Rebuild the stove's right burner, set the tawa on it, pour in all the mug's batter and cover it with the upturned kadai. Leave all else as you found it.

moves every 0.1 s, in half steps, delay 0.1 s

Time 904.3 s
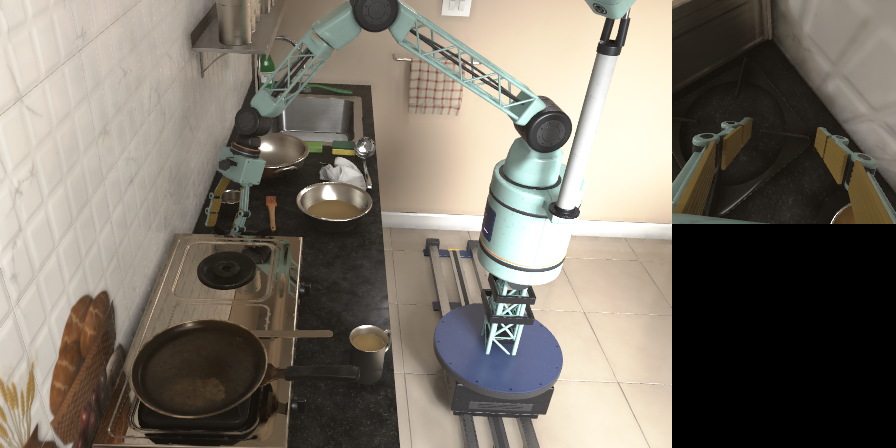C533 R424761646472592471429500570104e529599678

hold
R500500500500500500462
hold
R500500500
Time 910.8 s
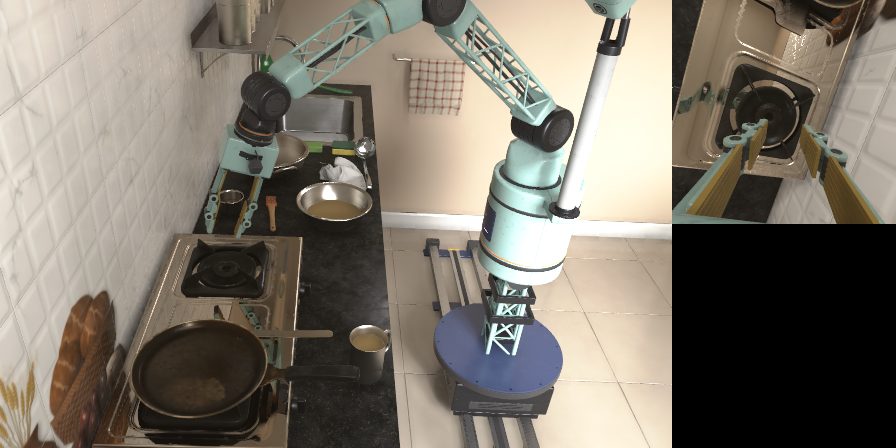C533 R443703561469595496409469472056e563581623

R538494448530454507500
R540494447532454508500
R539498446532454508500
R539498446532456508500
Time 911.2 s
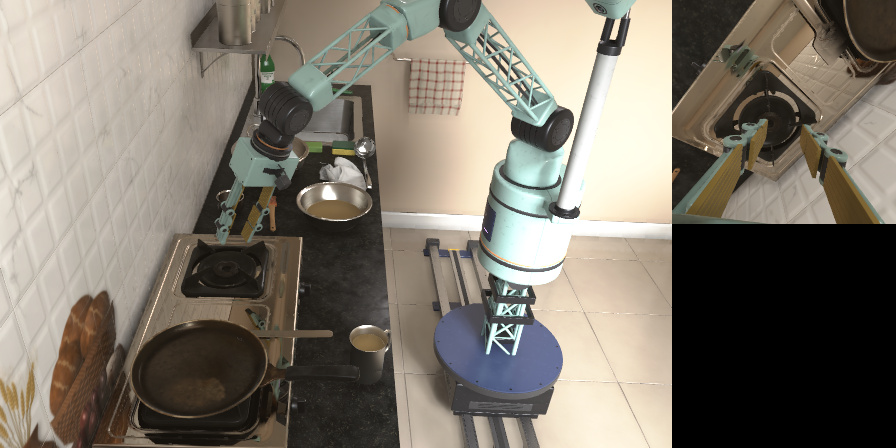C533 R451702550463593505428475436056e570581612

R539500446532456508500
R540502444533458506500
R540502442533458506500
R539504441535458507500
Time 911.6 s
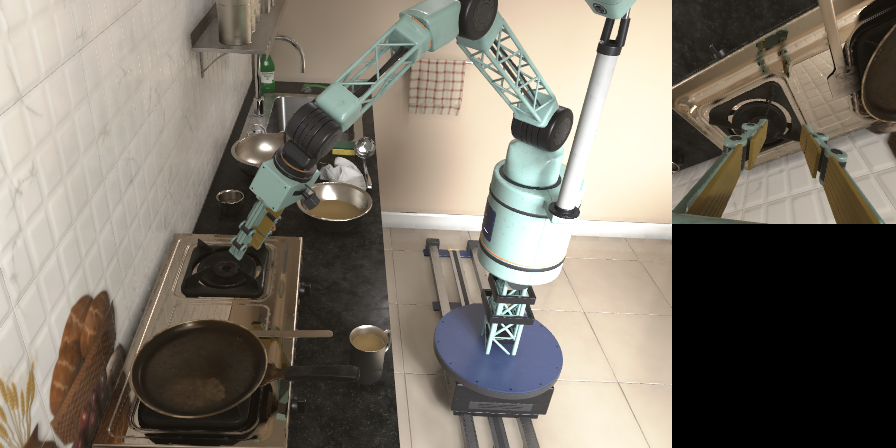C533 R460702538455588514455491411056e577583601

R539504441536458508500
R539504441536458508500
R539508441536458508500
R539506441536458508500
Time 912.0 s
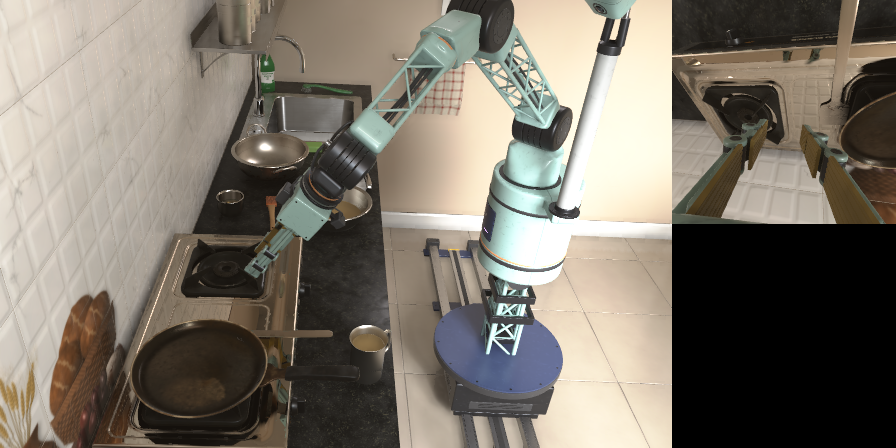C533 R468703525445581520486514402056e585588590

R539508441538460509500
R536508442538460509500
R537510440540462510500
R536508442540464510500
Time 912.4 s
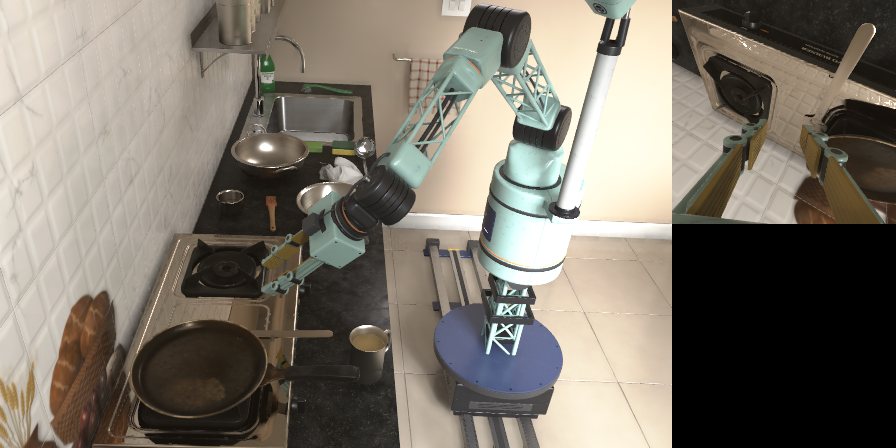C533 R476704513433571523514542410056e593593579

R537510440542464511500
R535510444543464512500
R536510442543464512500
R537512440542466514500
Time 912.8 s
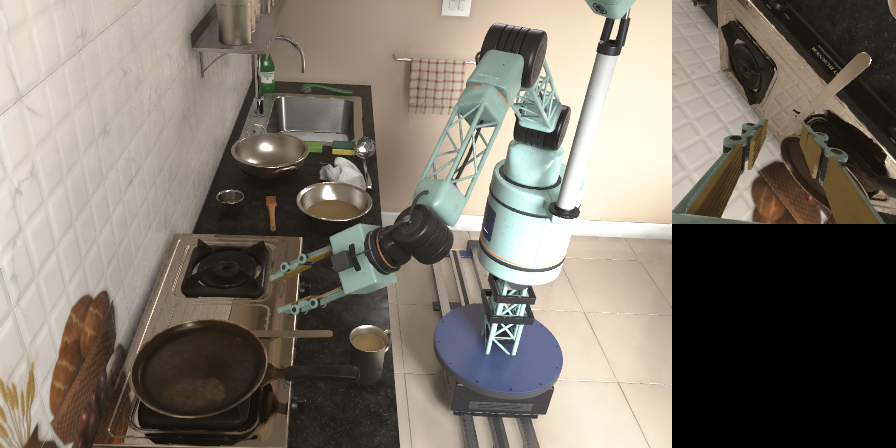C533 R484706500422558524531569435056e601601569

R536512442542466514500
R536512442542466514500
R533510443542466514500
R532510445541468513500
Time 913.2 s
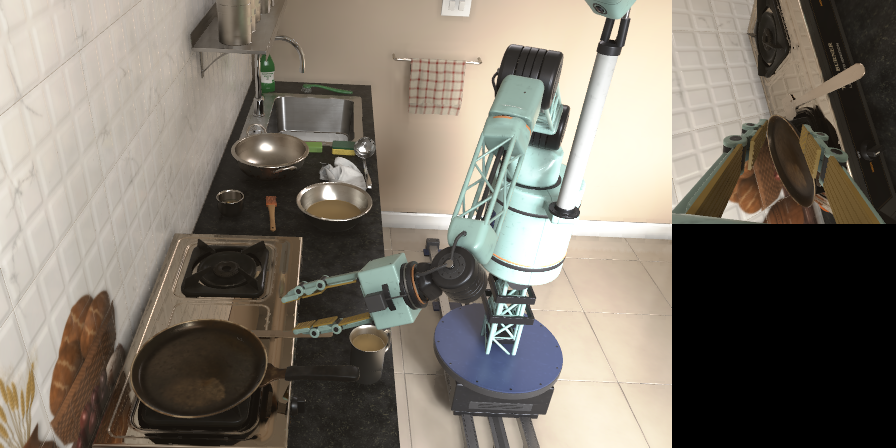C533 R492709488412543519536588469056e608608560

R527508455531474510500
R518506471521484507500
R508504489510492503500
R502502496502496501500
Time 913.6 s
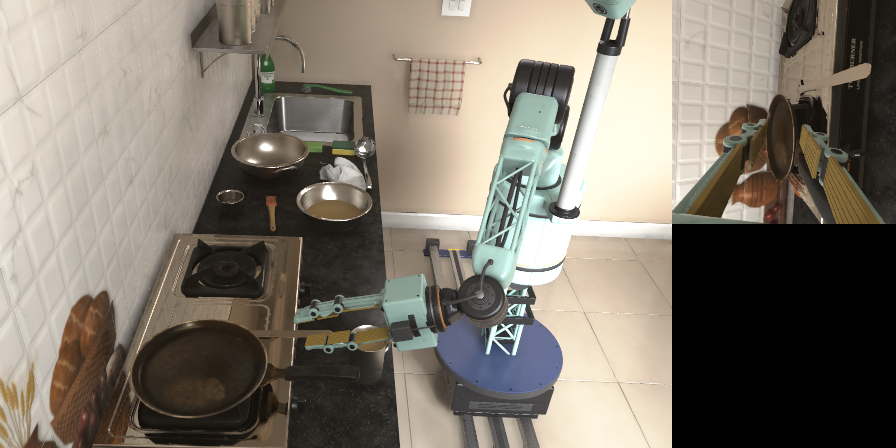C533 R497710479407534513534594495056e612612556

hold
hold
R495512497500500504500
R491524491501500510500
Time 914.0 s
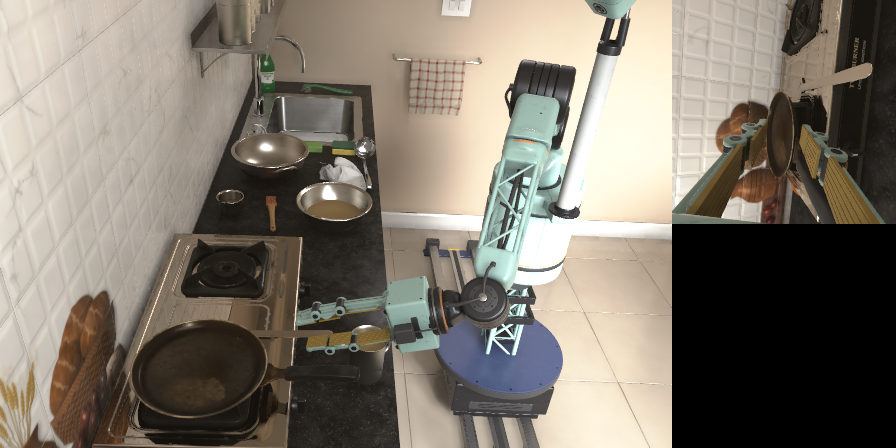C533 R497710479407533512533594495056e612613556

R486544483502500517500
R482554479504500522500
R477552467503498524500
R475542459503498520500
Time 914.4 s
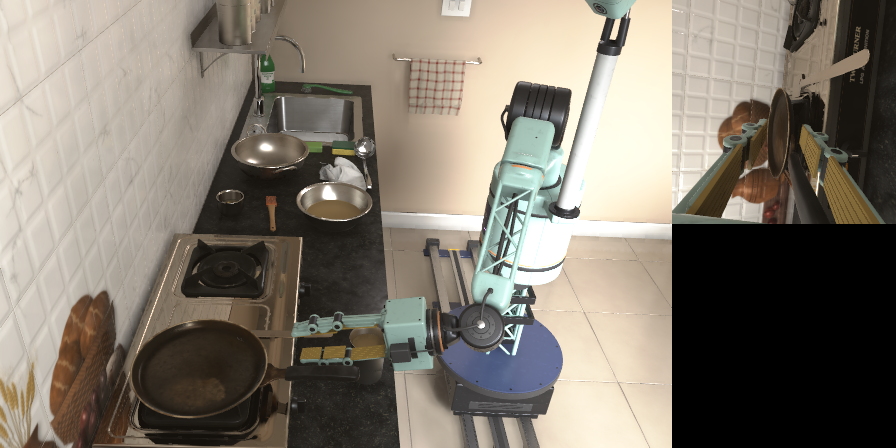C533 R493720475403522513522597497056e610630549

R476522453500498512500
R478510449501498507500
R485500460
R494502474
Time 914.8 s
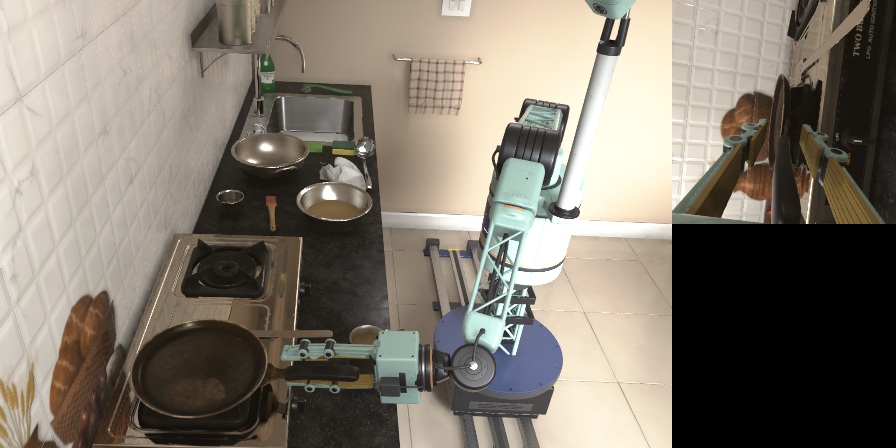C533 R488724465402515514515599498056e608647544

R498498487
hold
hold
R500500500500498500460
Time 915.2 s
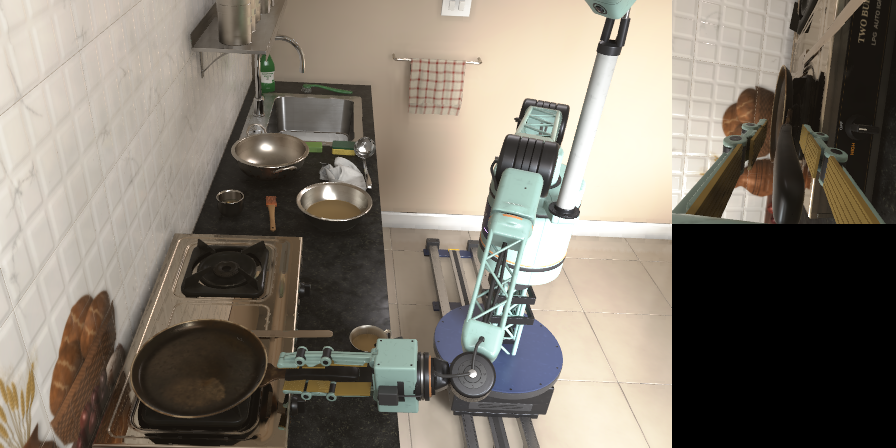C533 R488724463402515513514599498056e608648544

R500500500500498500460
R500500500500500500460
R500500500500500500460
R500500500500500500468
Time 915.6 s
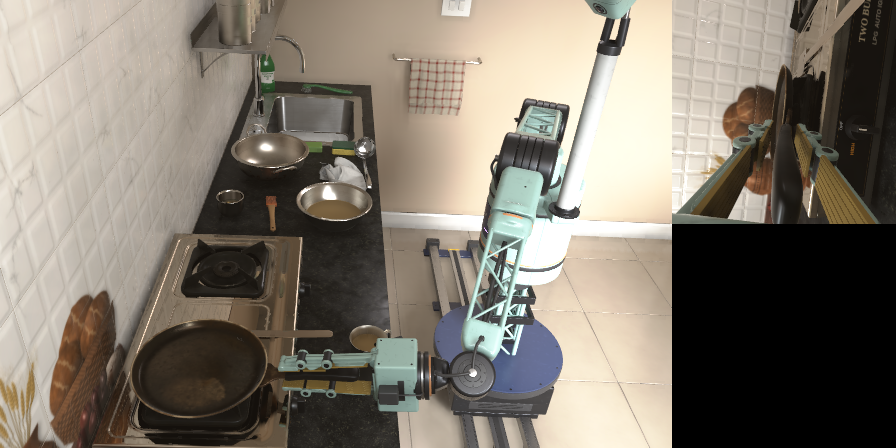C533 R488724463402515513514599498024e608647544

hold
hold
R500496500499500502500
hold
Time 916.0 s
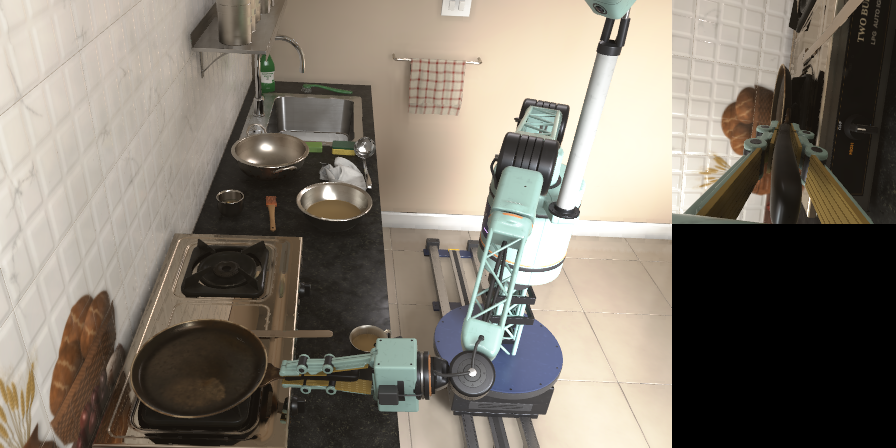C533 R488724463402515512515599498018e608647544

hold
hold
hold
R500494500
hold
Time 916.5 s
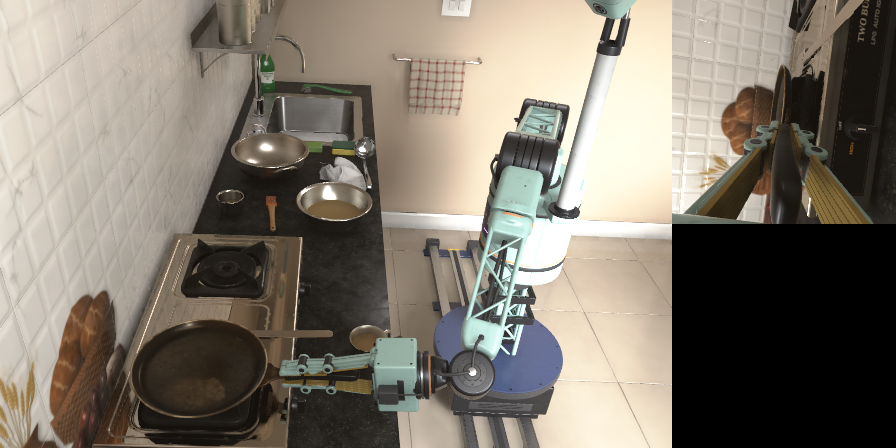C533 R488724463402516512515599498018e608647544

hold
hold
hold
R500474500
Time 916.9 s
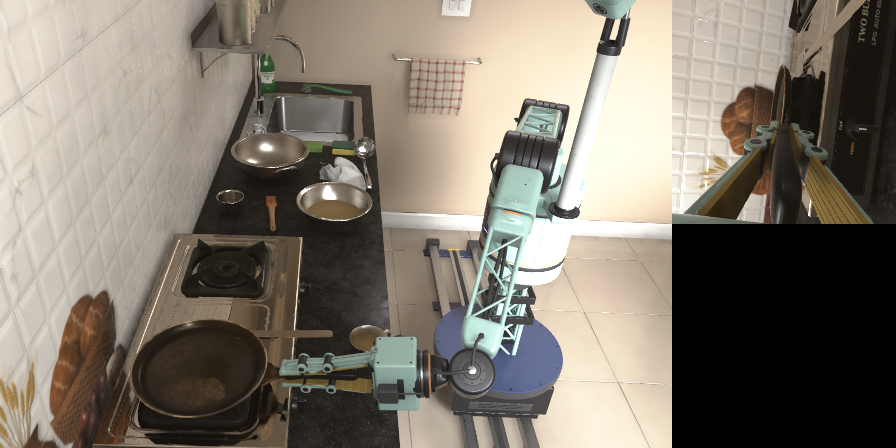C533 R488724463402516512516599498018e608646544

R500452504
R501436535
R504440568
R502456597
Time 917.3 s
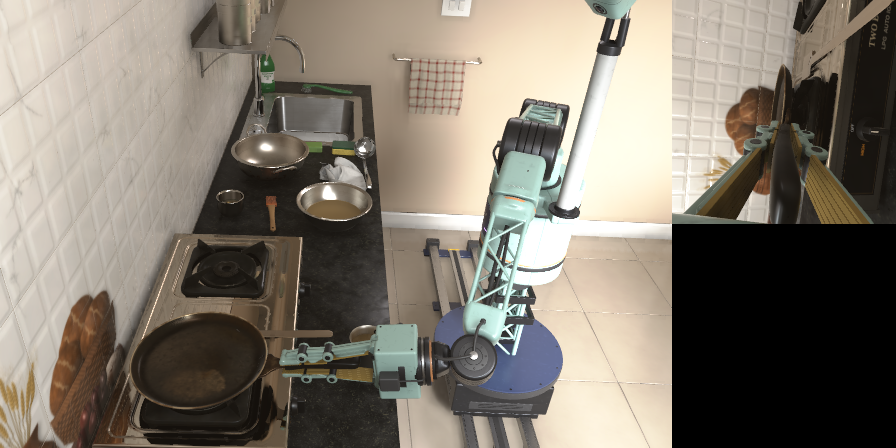C533 R488715467402517510517599497018e608629550

R501476607503506504500
R499490611
R498494613
R497500614
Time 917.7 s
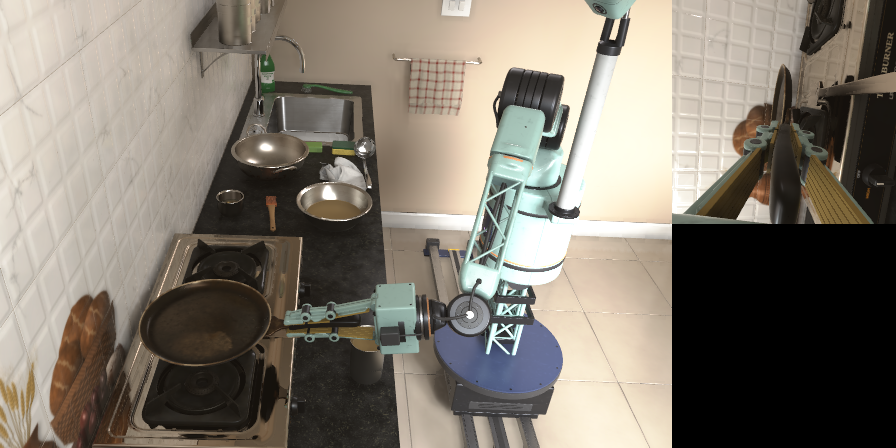C533 R489711490402517508516599498018e606611560

R495502613
R495506613503508504500
R493508613
R493510613
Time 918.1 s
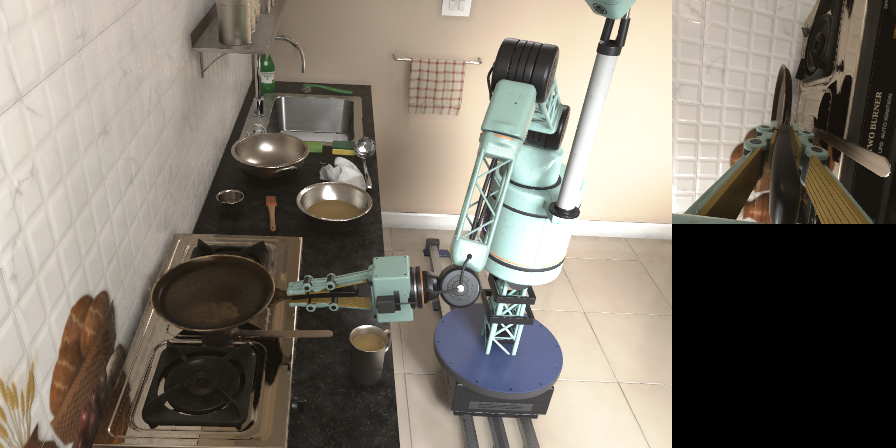C533 R488712515402517508517598498018e602600569

R493514613
R494514611
R494514611502506505500
R495512606
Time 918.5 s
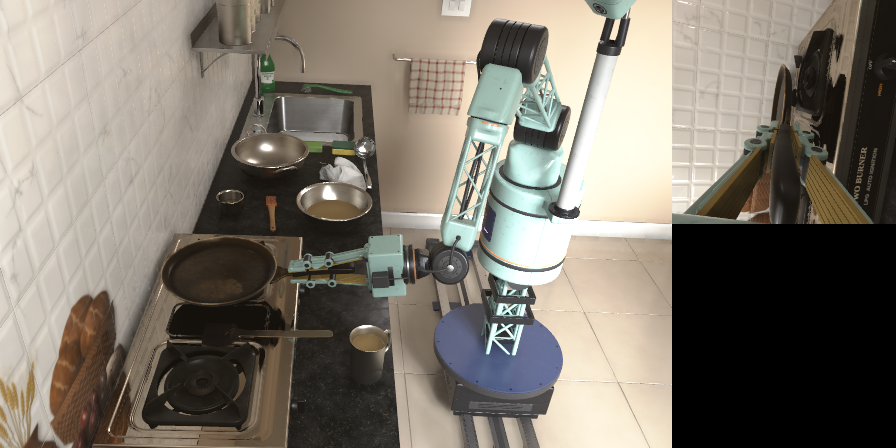C533 R488716539402517508517598498018e596594577

R494512599
R495510572
R497504544
R498500520
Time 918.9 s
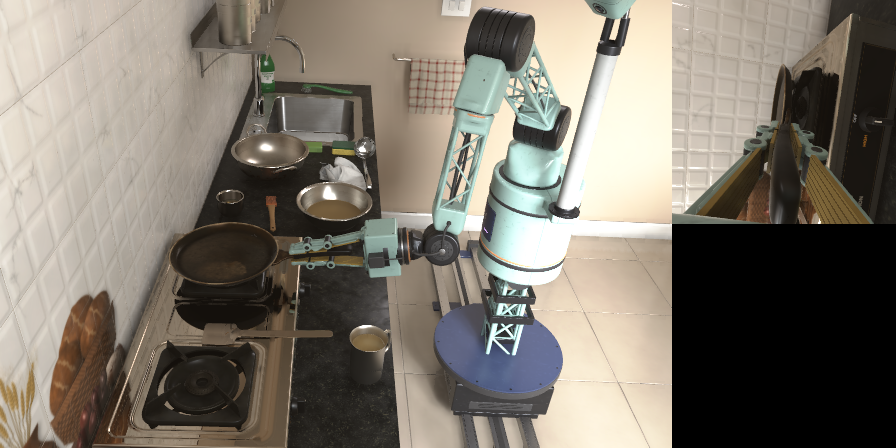C533 R487719557402518509518598498018e591592582

hold
hold
R500496500501500510500
R500496500500500512500
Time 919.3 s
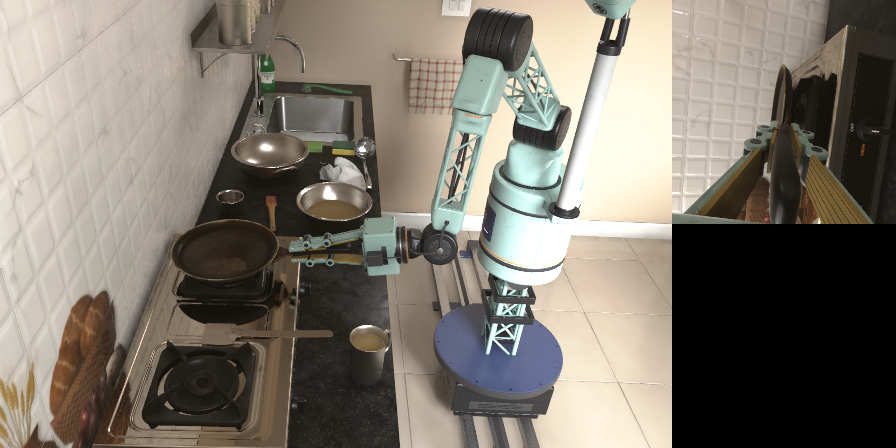C533 R487719559402518510518598498018e591592581

R500498500500500512500
R500498500
hold
R500496500
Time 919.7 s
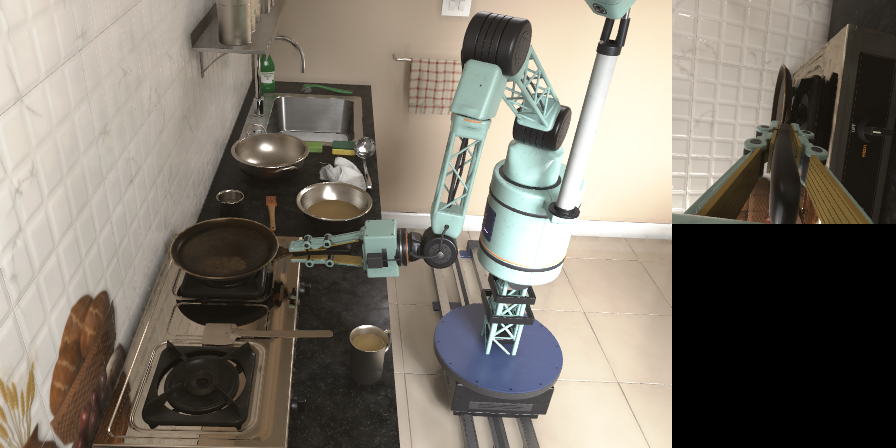C533 R486719559402516511515599498018e591594580

R500506500
R502518501501500510500
R502518501
R500512500
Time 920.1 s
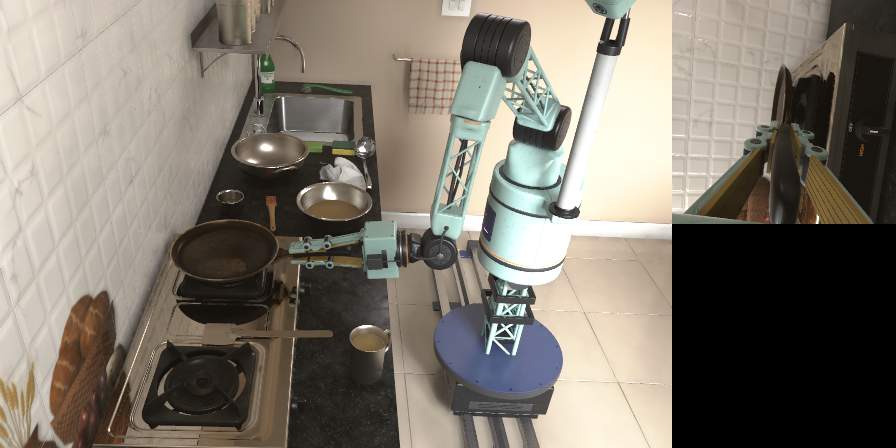C533 R487722559402514510514599498018e589597578

R499506502
R500504500501500498534
hold
hold
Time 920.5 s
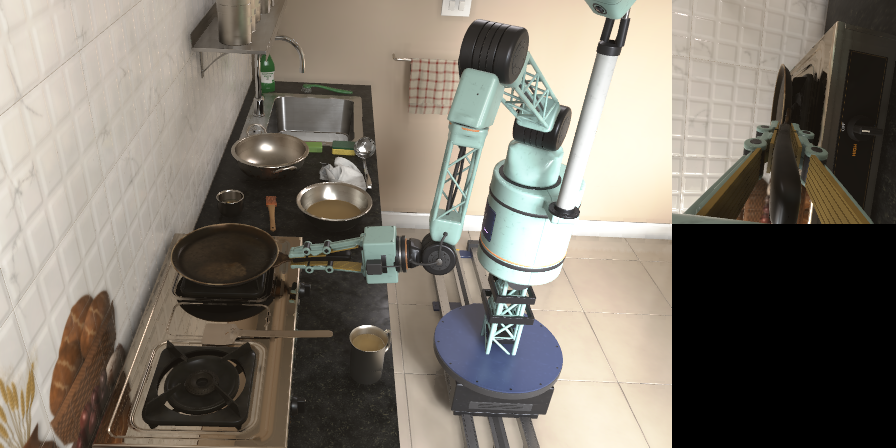C533 R486723559402517511516599498023e589597579

hold
hold
R500502500
hold
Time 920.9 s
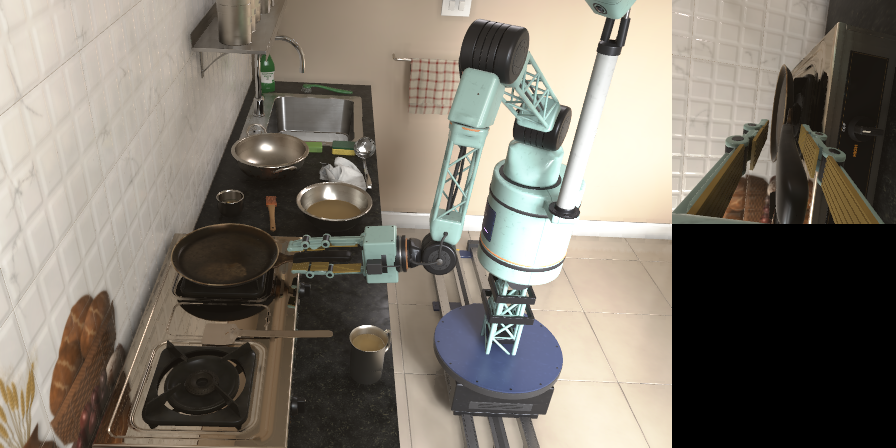C533 R487723559402515511515599498052e589598578

hold
hold
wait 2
R500502500
hold
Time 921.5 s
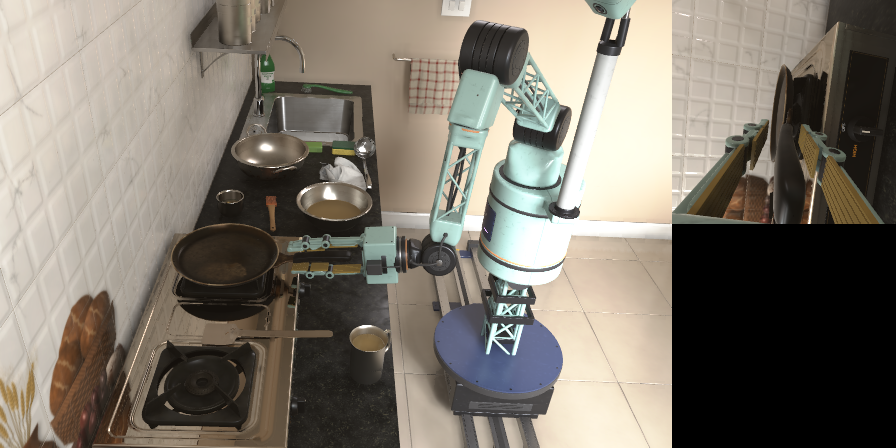C533 R487724559402515511515599498052e589598578

R500502500
hold
hold
R508498489
R519496474
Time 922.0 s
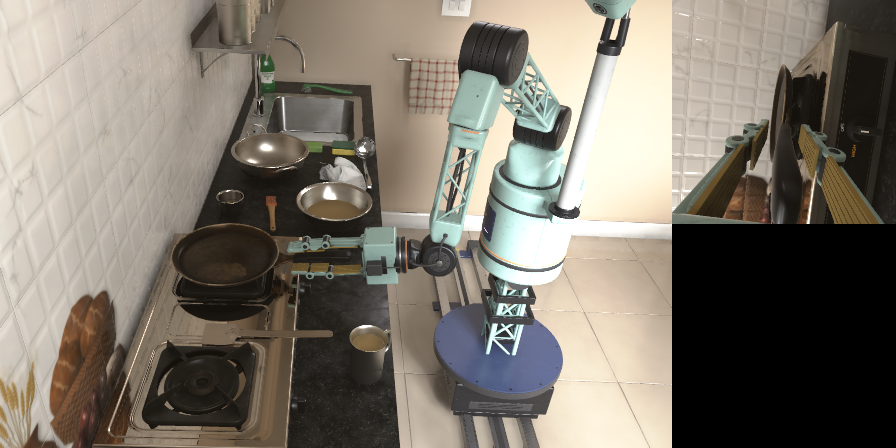C533 R487724558402515511515599498052e589599577

R533492452
R543492437502498501540
R550494434511494501540
R550496441524488502540
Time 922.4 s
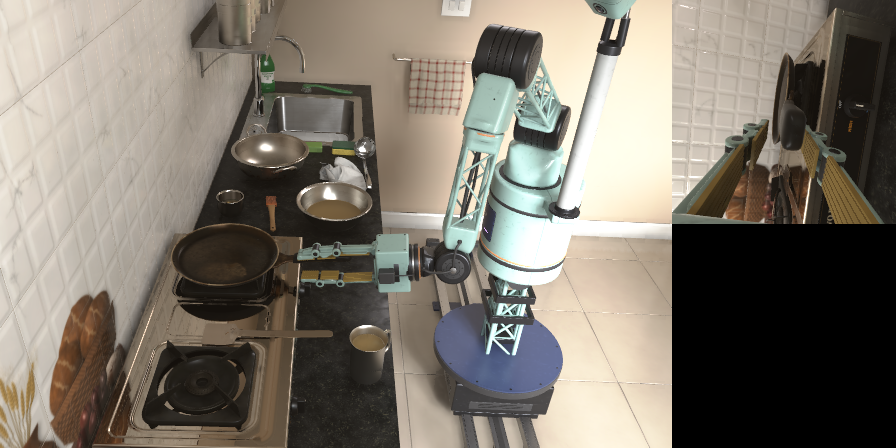C533 R496723546401514509514599502064e598599571

R547500448535480503538
R547504455541474504500
R546506461545472504500
R546508466545472504500
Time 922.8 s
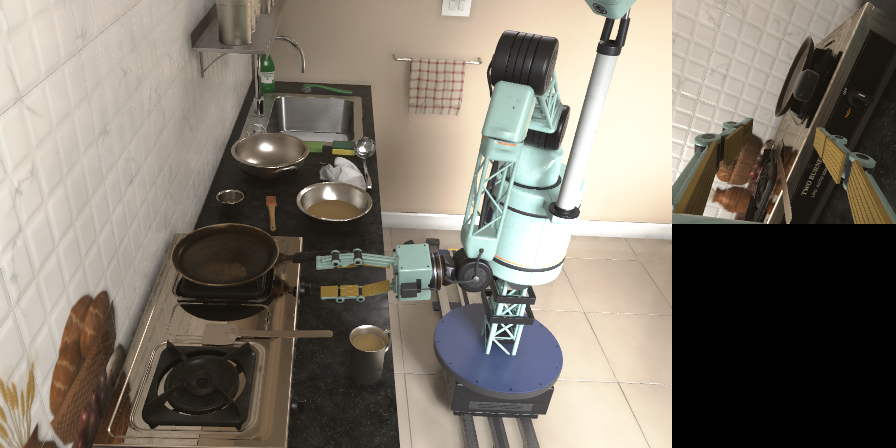C533 R506723536401511496509594533101e604600567

R545510468545472504500
R546512470545472504500
R547514473546472502500
R546516475546474502500
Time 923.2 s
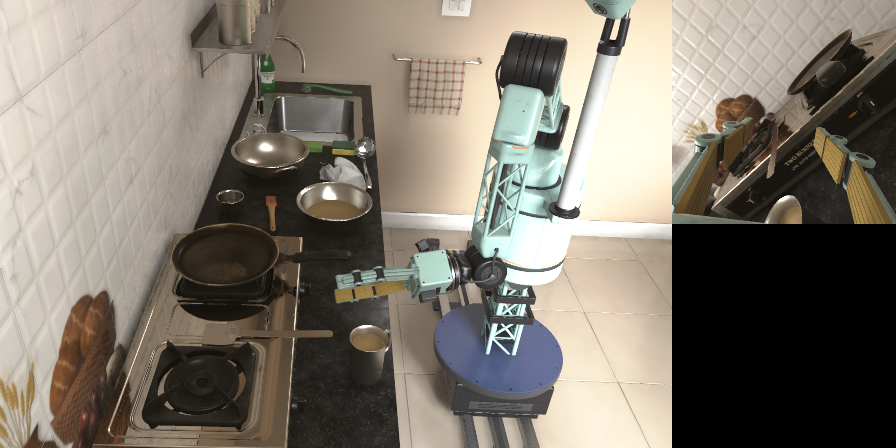C533 R516726529403512480497576565101e608599566

R546516475545474504500
R547518476545472504500
R546518477546472502500
R548518478546474502500
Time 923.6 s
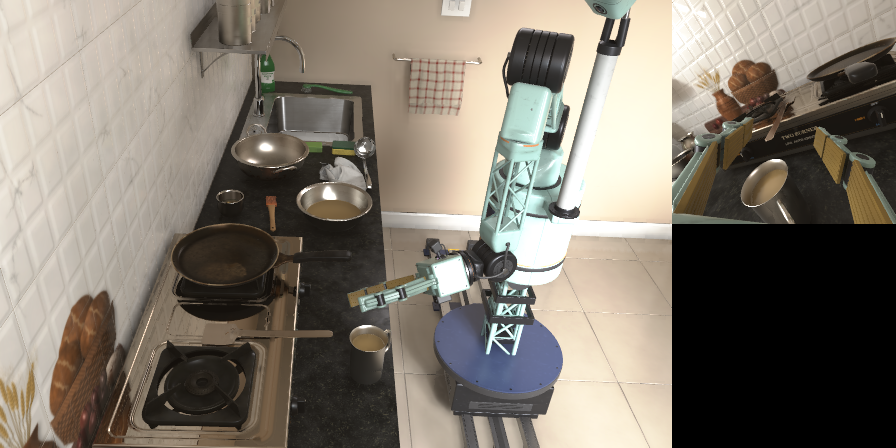C533 R527729524407518467479549585101e611597566

R548522478546474502500
R549522477546472502500
R549520477546472500500
R546518477544474499500
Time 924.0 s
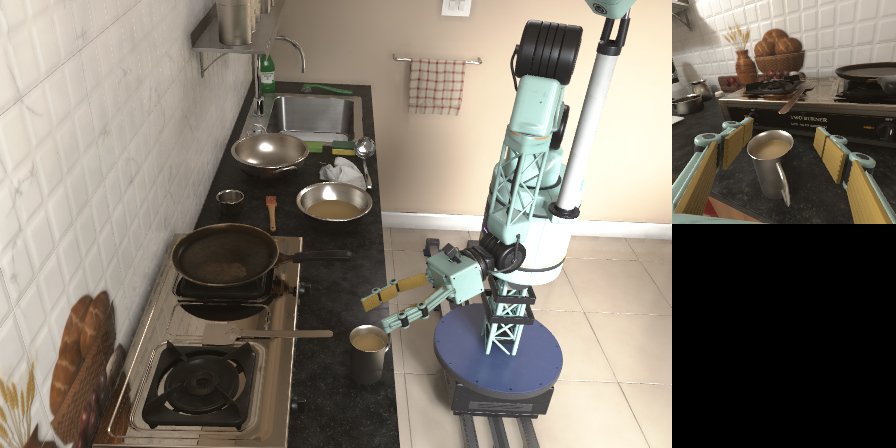C533 R537734519414529458461517591101e616592568

R534514484534480500500
R522510489523486499500
R512506495
hold
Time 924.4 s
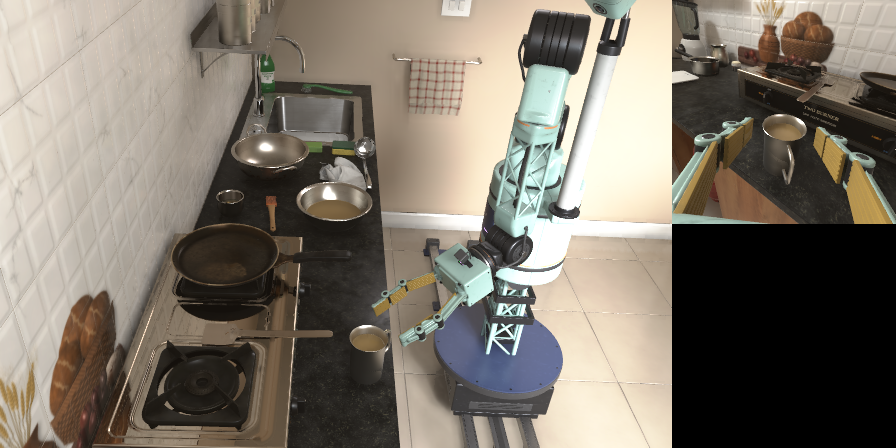C533 R543736516418537455452500588101e618588570

hold
hold
R489512496
R476528489
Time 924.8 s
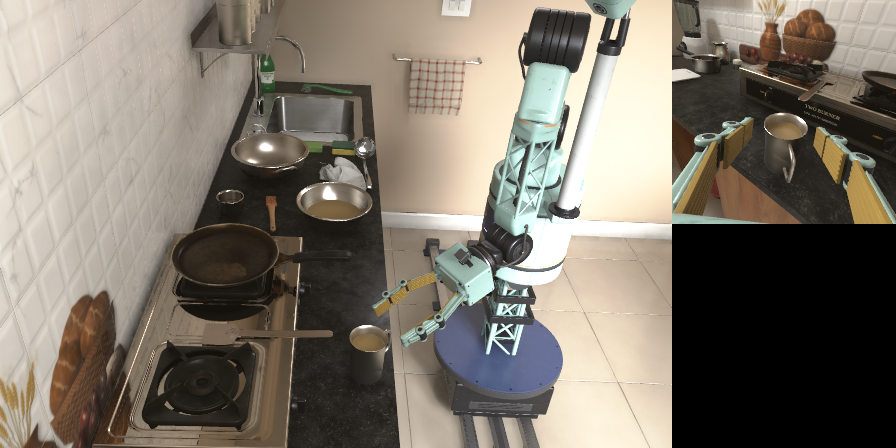C533 R542737516419537455452500588101e617589570

R459548483
R451558478
R452562476
R459554480
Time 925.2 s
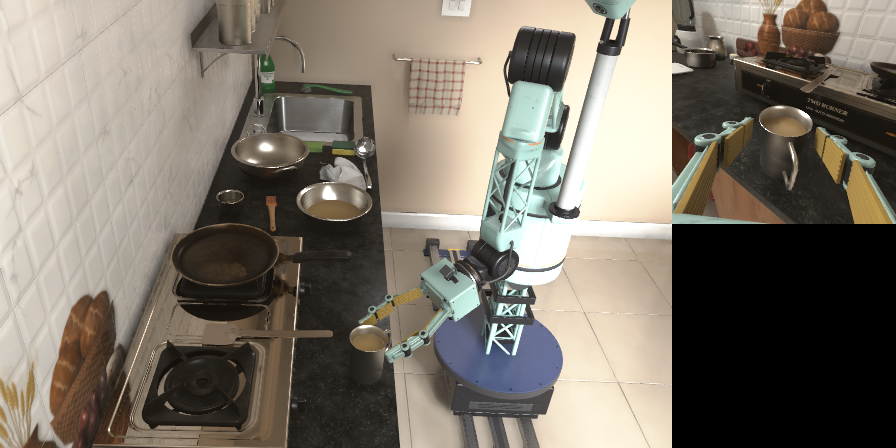C533 R533749512418537456452500588101e609601565

R474534486
R486518492
R496506498
hold
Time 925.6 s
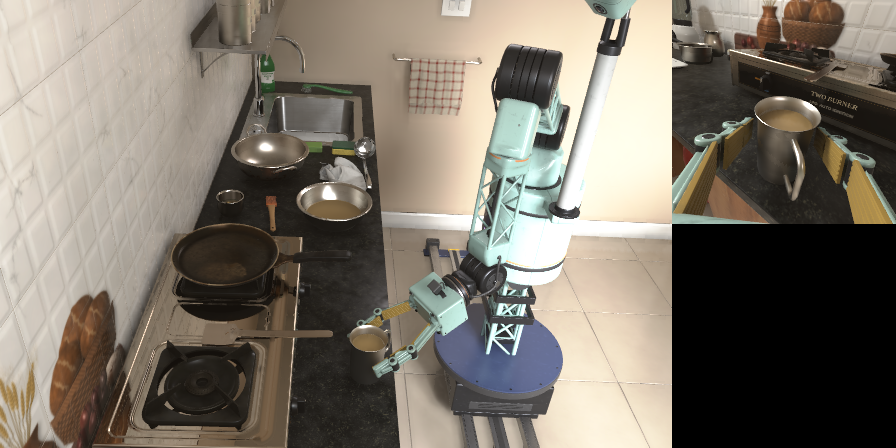C533 R529754510419537455452500588101e605606563

hold
R500500500500500500464
hold
hold
hold
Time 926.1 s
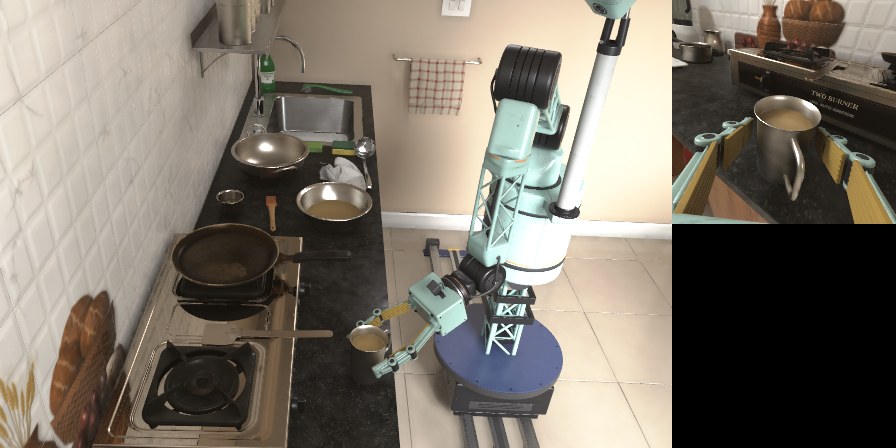C533 R529754510419537455452500588095e605606563

hold
hold
hold
hold
R500490500
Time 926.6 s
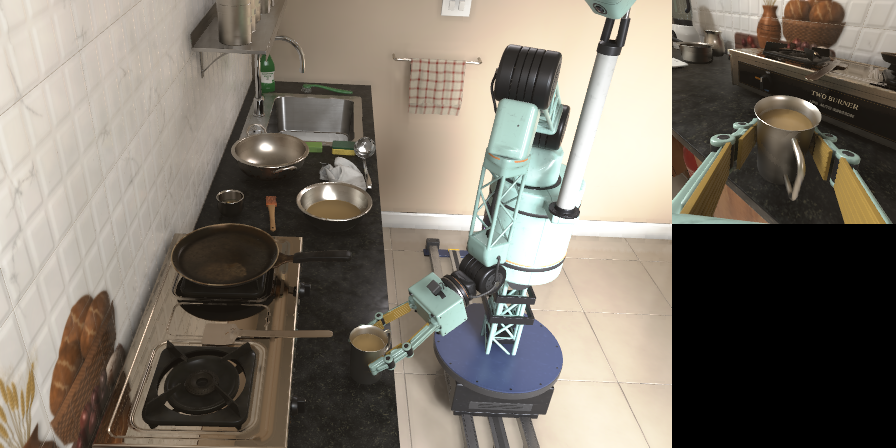C533 R529754510419537455452500588077e605606563

R500478500
R500456500
R500436500
R502416501
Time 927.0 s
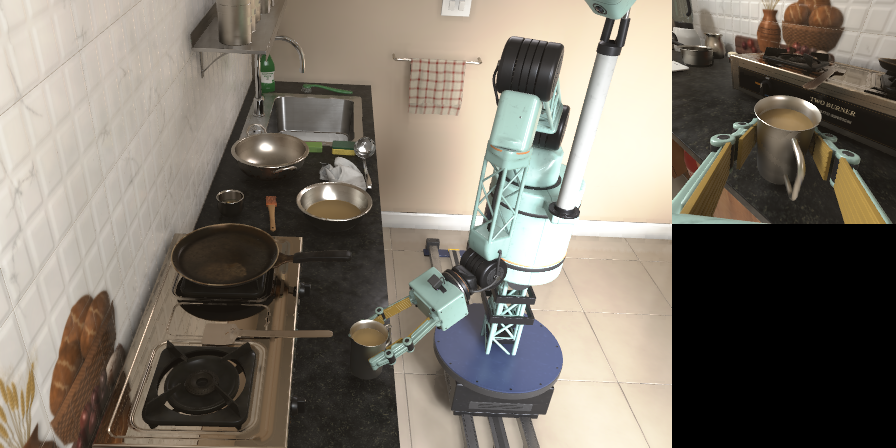C533 R529746510419537455452500588077e607599567

R502406501
R500404500
R497406501
R490408506
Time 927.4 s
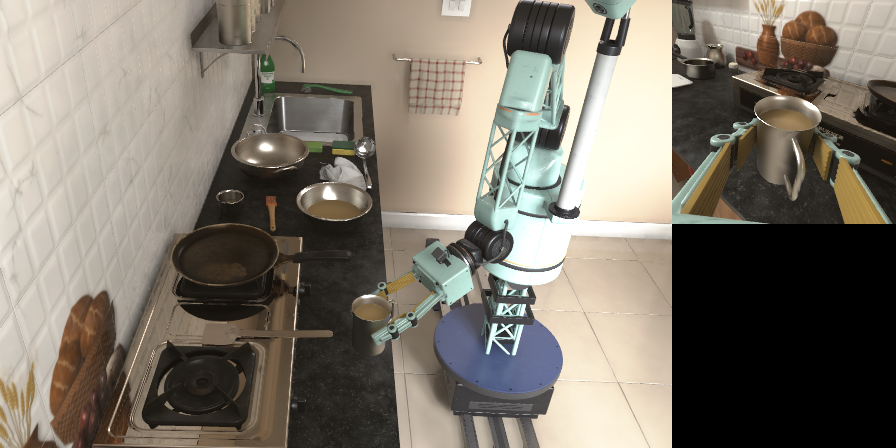C533 R529726510419538455452500588077e612581578

R478414511
R457426520497502501500
R442438528496504500500
R427450533496506500500
